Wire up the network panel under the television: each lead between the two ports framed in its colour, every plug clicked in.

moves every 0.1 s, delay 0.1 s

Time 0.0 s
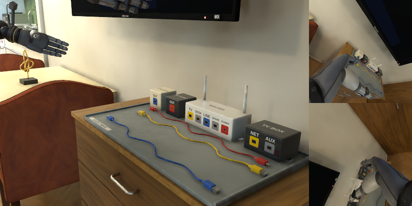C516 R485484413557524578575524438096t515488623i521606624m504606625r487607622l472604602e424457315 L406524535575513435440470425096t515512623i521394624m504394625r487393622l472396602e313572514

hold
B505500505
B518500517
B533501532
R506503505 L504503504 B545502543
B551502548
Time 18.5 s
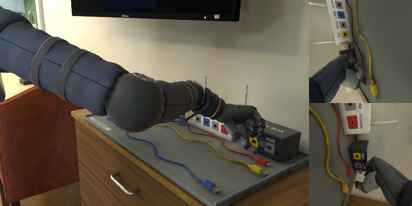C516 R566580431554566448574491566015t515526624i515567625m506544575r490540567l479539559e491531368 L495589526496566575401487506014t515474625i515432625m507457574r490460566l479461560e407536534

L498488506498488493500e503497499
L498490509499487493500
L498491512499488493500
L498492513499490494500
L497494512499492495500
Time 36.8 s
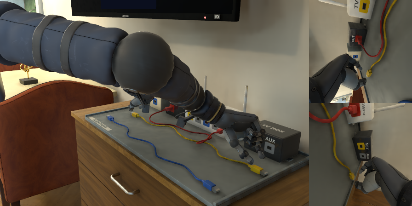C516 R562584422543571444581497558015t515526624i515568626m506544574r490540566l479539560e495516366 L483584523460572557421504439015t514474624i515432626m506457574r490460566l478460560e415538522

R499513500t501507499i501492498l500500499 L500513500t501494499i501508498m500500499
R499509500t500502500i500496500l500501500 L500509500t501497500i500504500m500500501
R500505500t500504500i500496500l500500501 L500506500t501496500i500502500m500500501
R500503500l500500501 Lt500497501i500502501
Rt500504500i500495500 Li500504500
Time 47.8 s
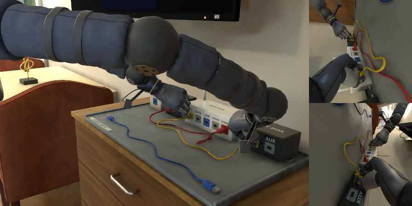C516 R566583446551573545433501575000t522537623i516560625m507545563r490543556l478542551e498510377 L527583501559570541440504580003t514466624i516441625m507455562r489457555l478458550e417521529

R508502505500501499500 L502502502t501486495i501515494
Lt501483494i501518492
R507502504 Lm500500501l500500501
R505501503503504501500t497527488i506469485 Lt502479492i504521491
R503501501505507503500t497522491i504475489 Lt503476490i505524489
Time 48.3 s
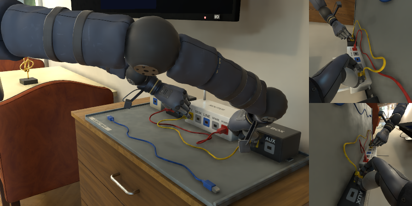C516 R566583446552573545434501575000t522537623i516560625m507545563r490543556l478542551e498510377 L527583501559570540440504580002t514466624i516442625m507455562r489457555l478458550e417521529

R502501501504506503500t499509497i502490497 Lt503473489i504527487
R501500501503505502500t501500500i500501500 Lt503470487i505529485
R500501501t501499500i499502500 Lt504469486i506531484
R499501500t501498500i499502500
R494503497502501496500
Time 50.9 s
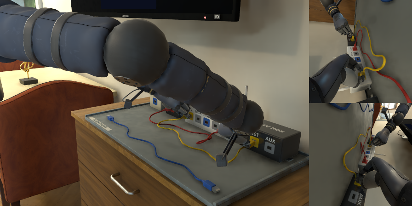C516 R561583443564562545443500582000t518539624i519549625m507544565r491540558l479540553e493511362 L527583501559570540439505579002t514465624i516442625m507455563r489456555l478458551e416522529

hold
Rm500500503r500500503l500499502
hold
R507501504 L501501500
R503501502 L500501499
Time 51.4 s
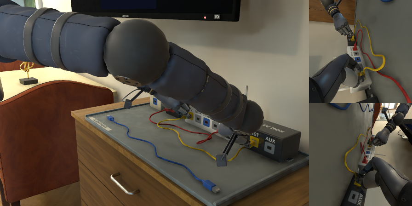C516 R561583443564562544443500582000t517538624i517549625m507544569r490541561l478540555e493511362 L527583501559570540439505579002t514465624i516442625m507455563r489456555l478458551e416522529

R501501501 L499500499
R500501500m500500501l501500501
hold
R501501500r500499501 L499500499
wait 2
R500500500t500507498i501493498
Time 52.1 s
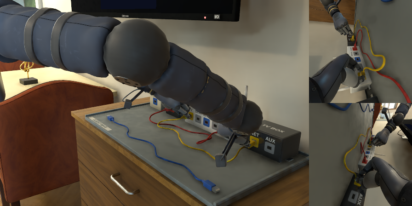C516 R561583442565562544443500582000t516538624i517549625m507544570r490540562l479539556e493511360 L527583501559570541439505579002t514465624i516442625m507455563r489456555l478458551e416522530

Rt499501499i500501500m500499502r500500501l500500501
R499500499t499494500i498511501m500499504r500500502l500500502
R499501499t499491500i498515501r500500502 Lt506469486i506531483
R499503500t500490500i498516499r500500502l500500502 L499500499
R499505501t500495500i499509499r500500502
R499504500i499503500
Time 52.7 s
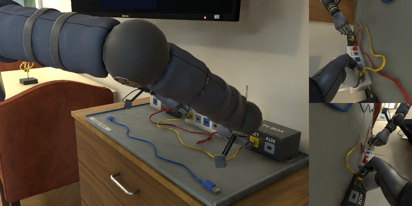C516 R561583442565562544443500582007t515531624i515562625m507543574r490540565l479539559e492511360 L527583501559570541439505579002t514465624i516442625m507455563r489456555l478458551e416522530

R499503499
Ri500499500
Ri500499500
hold
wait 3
R498499499
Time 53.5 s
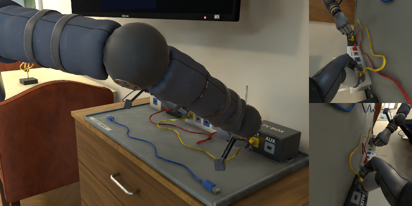C516 R561585442565562544443500582010t515529624i515565625m507543574r490540566l478539559e492512360 L527583501559570541439505579002t514465624i516442625m507455563r489456555l478458551e416522530

R498498499
hold
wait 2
Rt500503499i500497499
R500499500t501511497i502489497m500500498r500500498l501500498
R500498500t500504500i500496500m500501500r500499500l501500500
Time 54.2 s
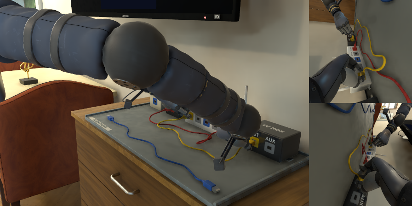C516 R560585442565562544443500582007t515531624i515563625m507543574r490540566l478539559e492512359 L527583501559570541439505579002t514465624i516442625m507455563r489456555l478458551e416522530

Ri500499501r500500501l500500501
Rt500499502i500501502r500500501
Rt500502501i500497501
Rt500504500i500495500
Rt500506500i501494500
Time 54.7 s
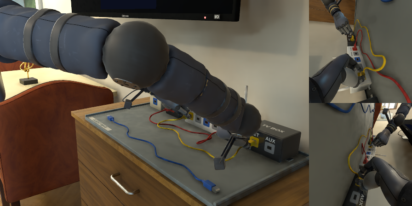C516 R560584442565562544443500582001t515535625i516558626m507544574r490540566l478539560e492512359 L527583501559570541439505579002t514465624i516442625m507455563r489456555l478458551e416522530

Rt500506500i501494500
Rt500500499i501493499
Rt501512496i502487496r500500499l500500499
Rt502525491i504476490m500500497r500500497l501500497
Rt504536484i507468483
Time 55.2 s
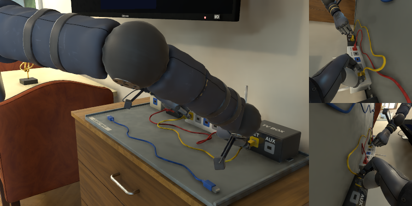C516 R560584442565562544443500582000t515535625i517552626m507544574r490540566l478539559e492511359 L527583501559570541439505579002t514465624i516442625m507455563r489456555l478458551e416522530

Rt504536483i507468482m500500497r500500497l501501497
Rm500500497r500500497
Rm500500497r500500497l500500498
R500500501m500500497r500500497l500500498
R502499503m500500497r500500497l500500498 L499500500
R504499504m500500497l500501498 L500500501
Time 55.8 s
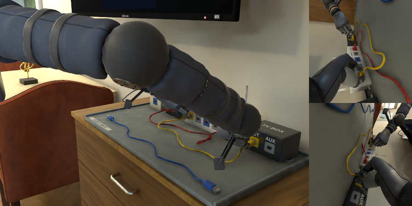C516 R560584442565562544443500583000t515537625i516552626m507544567r490540560l479540554e492512359 L527583501559570541439505579002t514465624i516442625m507455563r489456555l478458551e416522530

R506498505m500500497r500501498l500501498
R507498506 L501500501
Rm500501498r500501498l500501498
Lt506472488i505528486
R506499506 Lt507470487i506529485
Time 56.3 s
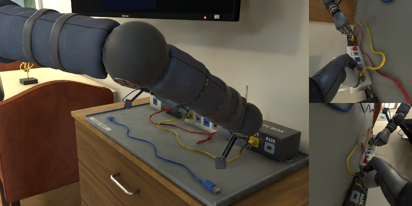C516 R561584442565562544444500583000t515537625i516552626m507545563r490541557l478542551e493512360 L527583501559570540439505579002t514465624i516442625m507455563r489456555l478458551e416522530

Ri507468483r499502499 L500501501t507469485i506530483
Lt506472488i505528486
L501501501t506469486i506530484
hold
R507498507
R508498508
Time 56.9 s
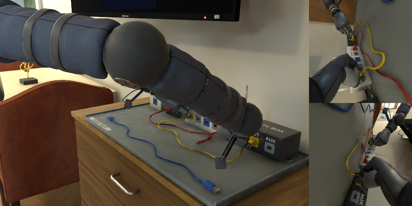C516 R561584442564563544444500583000t515537625i516552626m507545563r490543556l478542551e493512361 L527583501559570540439505579002t514465624i516442625m507455563r489456555l478458551e416522530

R509498508
hold
R508499508
hold
R507498507
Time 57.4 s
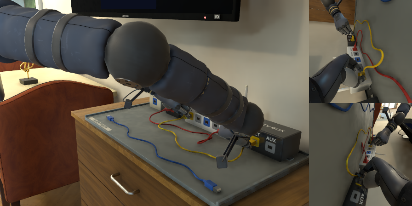C516 R562584443564563544443500582000t515537625i516552626m507545563r490543556l478542551e493512362 L527583501559570541439505579002t514465624i516442625m507455563r489456555l478458551e416522530

hold
hold
L500501500
hold
hold
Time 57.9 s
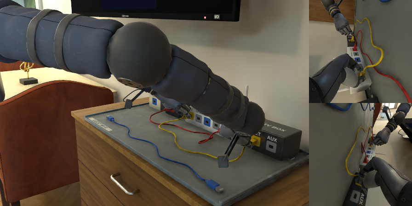C516 R563584443564562544443500582000t515537625i516552626m507545563r490543556l478542551e493512362 L527583501559570541439505579002t514465624i516442625m507455563r489456555l478458551e416522530

hold
hold
hold
hold
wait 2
R501499502
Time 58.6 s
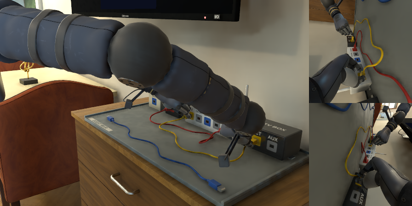C516 R563584444565562544443500582000t515537625i516552626m507545563r490543556l478542551e494512363 L527583502559570541439505579002t514465624i516442625m507455563r489456555l478458551e416522530

hold
hold
Rt504536482i507467481 L500500500
Lt504476491i504524489
Rt504537481i507466480 L500500501t501492498i501508497
Lt500501500i500499500
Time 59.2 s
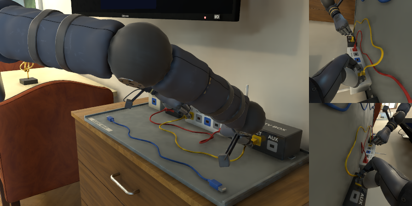C516 R563584444565562544443500582000t515537625i517552626m507545563r490543556l478542551e494512363 L528583502559570541439505579002t515466624i517442625m507455563r489456555l478458551e416522530

Lt500502500i499498500
Lt500503500i499497500
Lt500503500i499497500
Li500498500
Lm500502503r500502504l501501503
